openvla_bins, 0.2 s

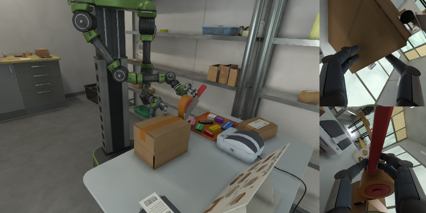R 227 -65 1144, 61 36 -71, -23 -77 -59, 16, tips 0 -16 145, 12 19 147, -12 14 145. L 1 63 1111, 21 72 -66, 77 -54 -34, 59, tips 0 38 146, 12 -38 147, -12 -38 147. Base. Camera 666, 4 -92 -39

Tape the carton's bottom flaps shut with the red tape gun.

121 122 117 140 133 116 1 128 128 128 128 128 128 128 128 128 128 128 128 128 128 128 89 128 129 128 128 128 128 128 128 128 128 128 128
